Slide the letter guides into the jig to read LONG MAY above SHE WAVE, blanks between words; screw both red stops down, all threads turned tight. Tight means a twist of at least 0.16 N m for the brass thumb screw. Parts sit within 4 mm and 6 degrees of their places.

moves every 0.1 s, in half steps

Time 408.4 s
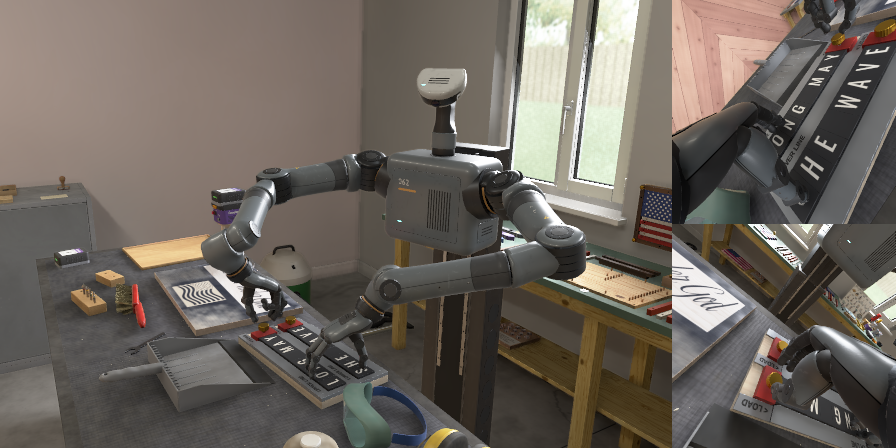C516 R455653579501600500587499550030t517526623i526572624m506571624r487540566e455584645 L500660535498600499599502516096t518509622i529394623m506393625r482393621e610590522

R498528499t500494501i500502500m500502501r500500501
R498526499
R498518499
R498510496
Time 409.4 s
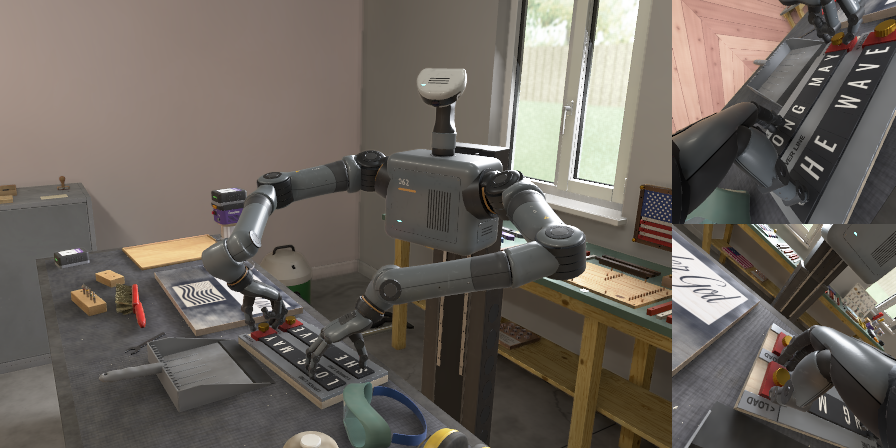C516 R455657579501600500587500550036t517521623i526573624m506573625r487540567e455586644 L500660535498600499599502516096t518509622i529394623m506393625r482393621e610590522

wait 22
Rt500501500m500499500 Lm500501500
Rt500506500i499495500m500493500
Rt500510500i499489500m500489500
Rt500509500m500495500 Lm500501501
Rt500503500i500496500m500496500
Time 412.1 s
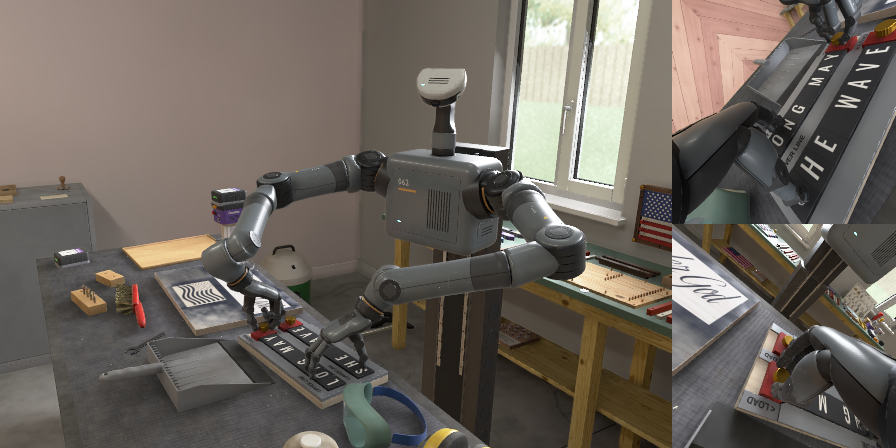C516 R455657579501600500587500550022t517527623i525566624m506565625r487540567e455586644 L500660535498600499599502516096t518509622i529394623m506393624r482393621e610590522

Rt500501500i500501500m500498499
Rt500505498i500499499m500495498r500500498
Rt501508498i500497499m500495498r500500497
Rr500500497
R498500499500512500500t501509498i500496499m500494498r500500497e497490508 Lm500501502
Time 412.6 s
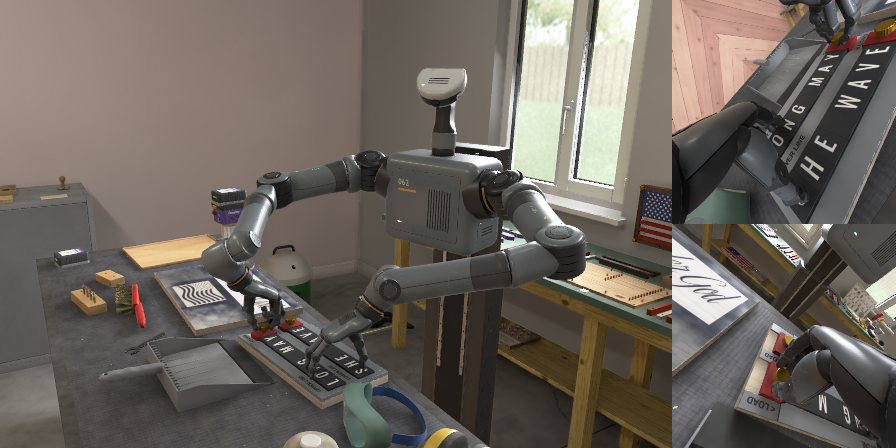C516 R455657579501600500587500549020t517528623i525564624m506564625r487540564e455586644 L500660535498600499599502516096t518509622i529394623m506393624r482393621e610590522

R498500499500532500500r500500497
R498500499500560500500t500508498r500500497
R498502499500584500500r500500497 Lt500502501
R498502499500596500500e483486583 Lt500503500
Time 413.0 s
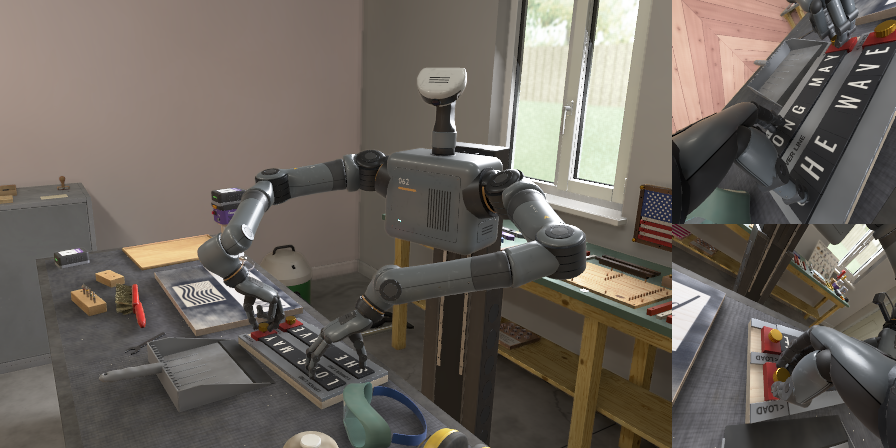C516 R455657579500600500599500511019t517528623i525564624m506564625r487540560e453585653 L500660535497600499599503516096t517509622i529394623m506393625r482393621e610590522

R498500499500600500500t501510497i500496499m500494498r500501497
R498502499500600500500t501511497i500495499m500493498 Lt500501499
R498502499498600499500t501512497e498472590
R498500499498596499500r500501499 Lt500499500m500499500
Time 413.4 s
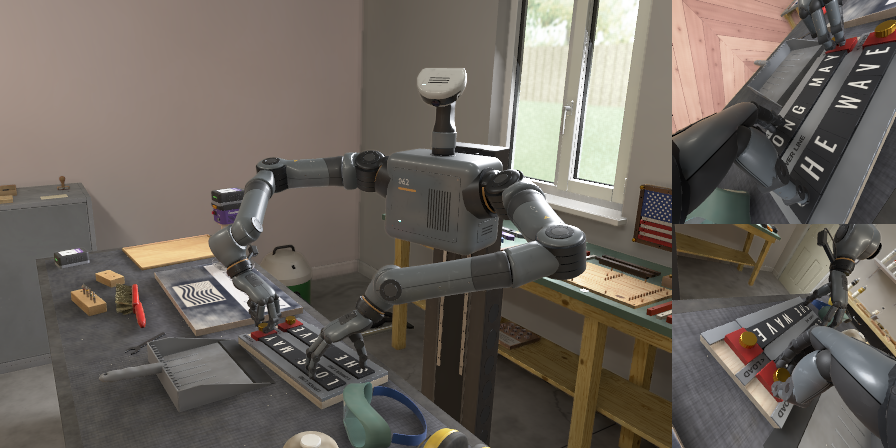C516 R455657579500600501575500434019t517529623i525564624m506564625r487541558e451580671 L500660535497600499599503516096t518510622i529394623m506393625r482393621e610590522

R497502498500590500500
R497502498499584502500m500492497r500501499 Lt500499500
R497502498499574502500 Lt500498501
R497502498500566500500 Lt500498501m500501500
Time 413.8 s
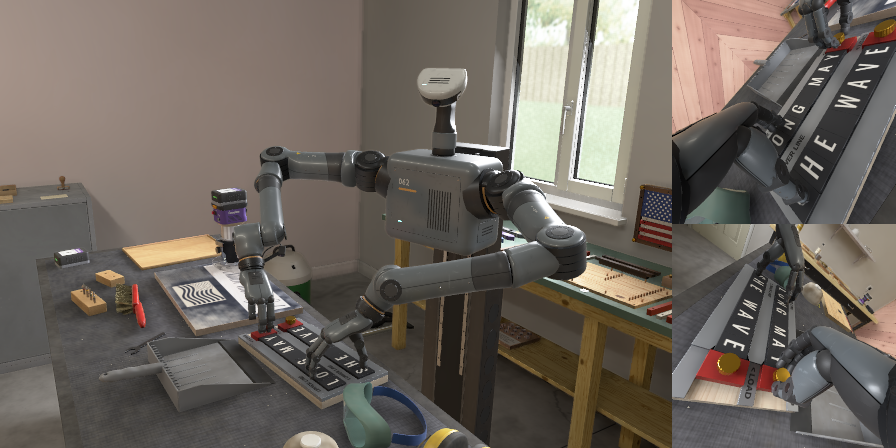C516 R456657579500600501527501404018t517529623i525564624m506564625r486542557e452574682 L500660535498600499599502516096t518509622i529394623m506392625r482393621e610590522

R497502498500564500500
R498502499500568500500
R498502499498570499500
R497502498497576501500
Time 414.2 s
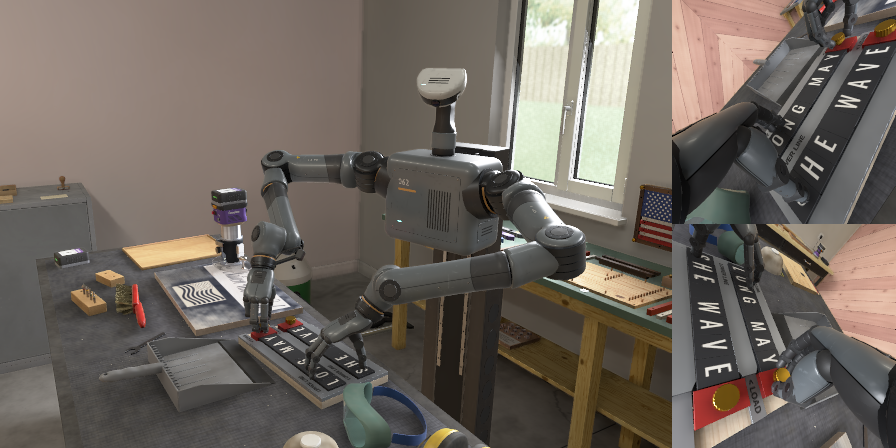C516 R456657579501600500477501403018t517529623i525564624m506564625r486542556e454578687 L500660535498600499599502516096t518509623i529394623m506393624r482393621e610590522

R497502498500586500500 Lt499499499m500501501
R498502496500596500500
R497502498500602500500
R497502498502602501500
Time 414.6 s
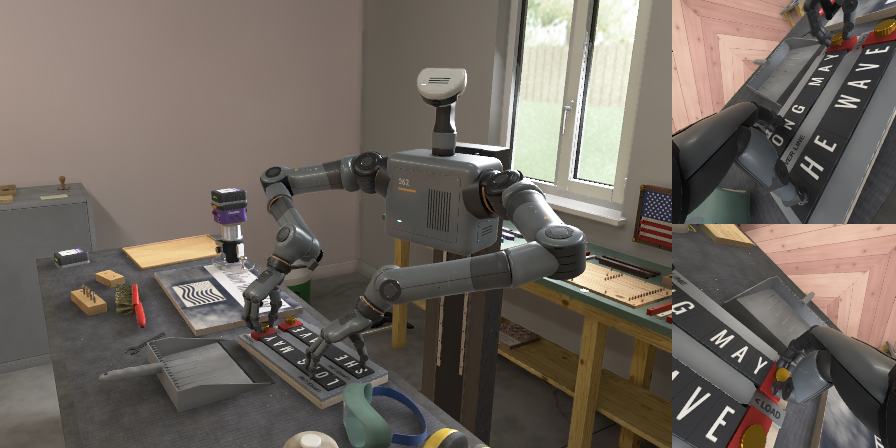C516 R456657578501600499420501441018t517529623i525564624m506564625r486542556e453589682 L500660535498600499599502516096t517509621i529394623m506392624r482393621e610590522

R497502498502600501500
R497502498502600501500e508550416 Lm500502502
R497502498500600500500
R497502498502590501500 Lt500499501
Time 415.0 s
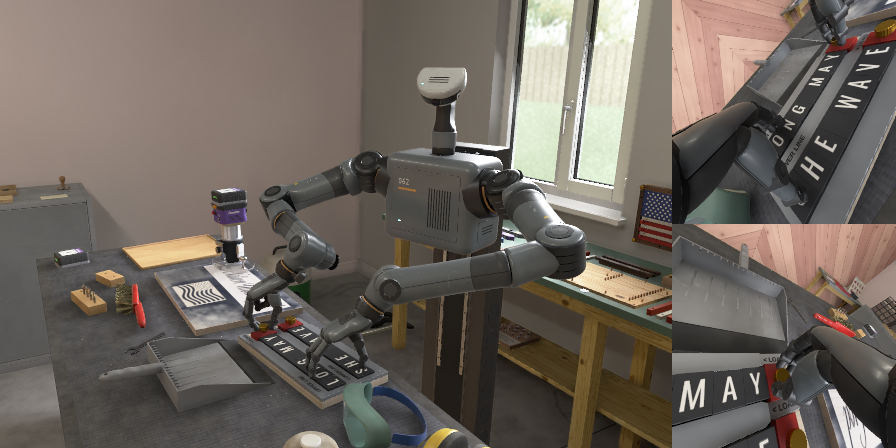C516 R455657578501600499400501510018t517529623i525564624m506564625r486542556e455601666 L500660535498600499599503516096t517509622i529394623m506393625r482393621e610590522

R498502499503568499500e514526442 Lt500501501
R498502499503542499500e504502464
Rt501509498i500496499m500494498r500501500 Lt501500500
R498502499500504500500t501507498i500497499
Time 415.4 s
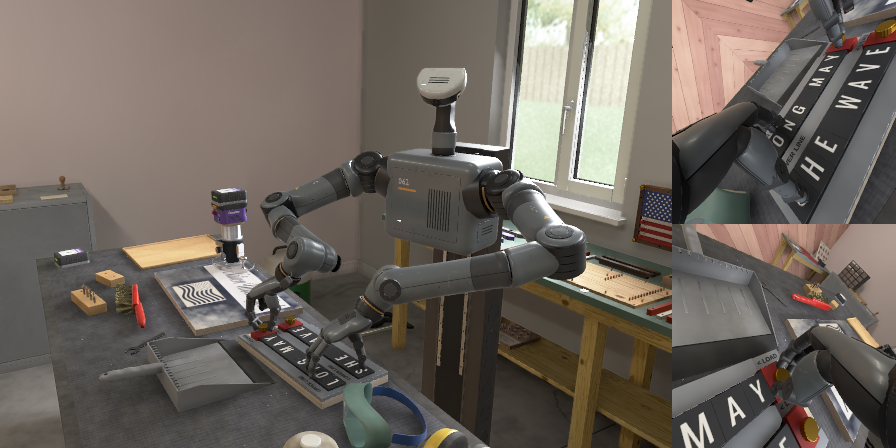C516 R455657578500600500406500535019t517529623i525564624m506564625r486543556e457604657 L500660535497600499599503516096t517509622i529394623m506394625r482393621e610590522

hold
Lm500500501
Rt501508498m500495498 Lt501499500m500499500
Lm500499500
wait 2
R498502499500498500500t500505499i500498500m500497499
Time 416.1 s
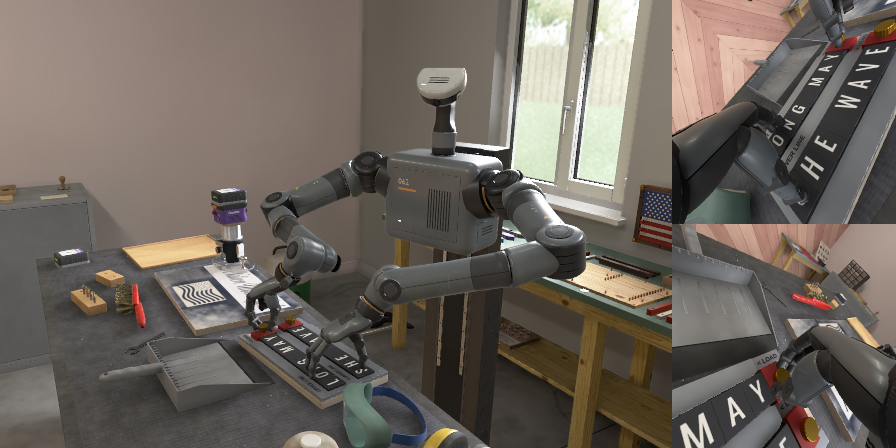C516 R455657578500600500406501535019t517528623i525564624m506564625r486543556e457604657 L500660535498600499599502516096t517509622i529394623m506393625r482393621e610590522

R498502499500496500500t500501500i500499500m500499500
R498502499501492498500t500499500i500501500m500501500
R498502499501488498500t500499500i500502500m500502500
R498502499500476500500t500498500i500502500m500502500
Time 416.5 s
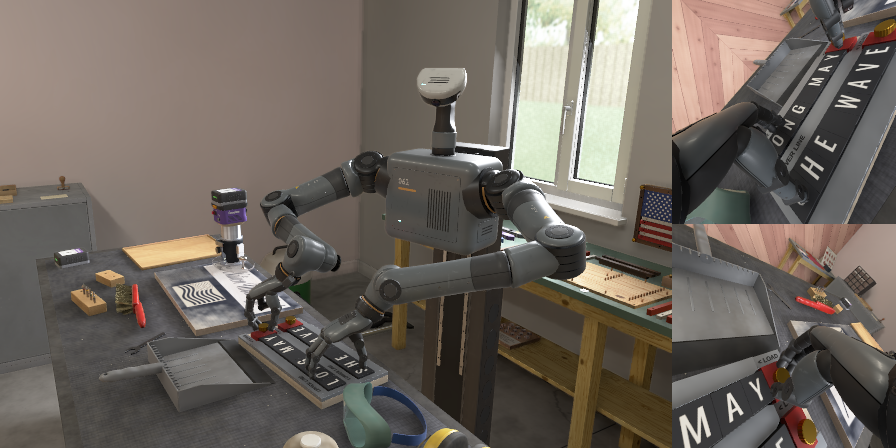C516 R455657578501600500405501530022t517527623i525565624m506565625r486543556e457603658 L500660535498600499599502516096t517509622i529394623m506393625r482393621e610590522

R498502499500460500500t500497500i500503500m500503500
R498502499500432500500t500495500i500505500m500507500r500499503e484464557
R498502499500406500500r500498506
R500500500500394500500i500503500r500497507
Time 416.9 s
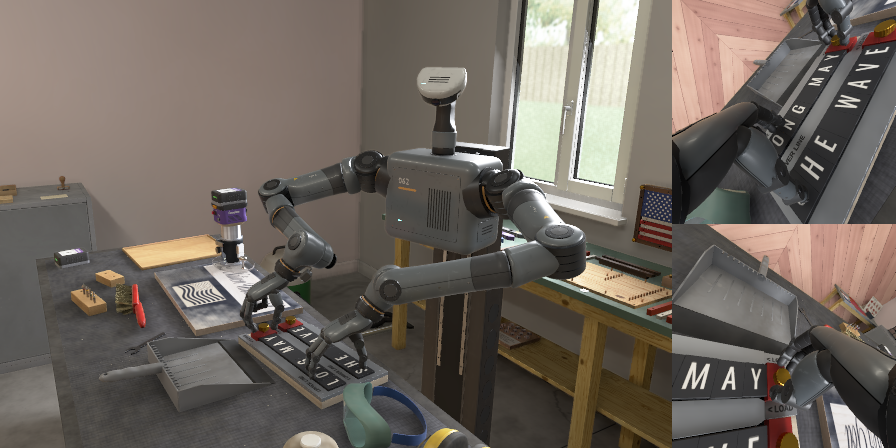C516 R456658578501600501404501473033t517522623i526571625m506572625r487541561e454596669 L500660535498600499599502516096t517509622i529394623m506393625r482393621e610590522

R499502502498390499500m500501499r500498506e495442590
R498500499498390499500i500501500 Lm500501500
R498500499500392500500r500500502
R497500501498400499500
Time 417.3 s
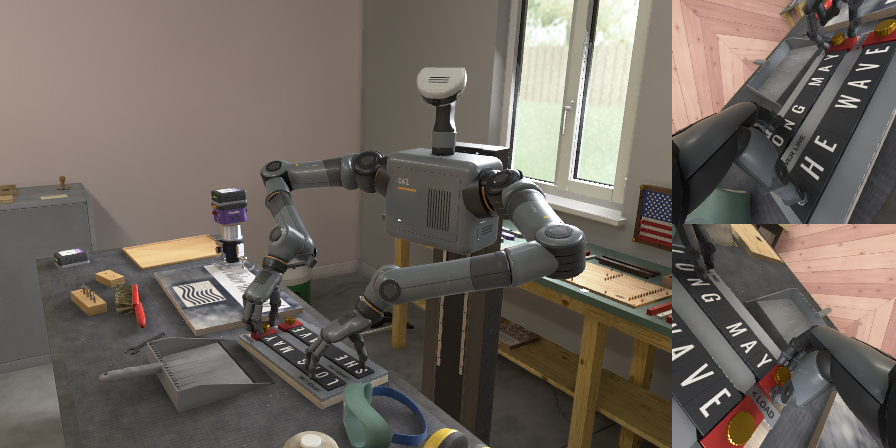C516 R456658579500600501444501417034t517522623i526572625m506572624r487540565e453585685 L500660535498600499599502516096t517509622i529394623m506393624r482393621e610590522

R497500501499406497500r500500501e498436513
R497498498499416497500 Lt501499500
R495496497498430499500
R494500498500438500500 Lm500501501
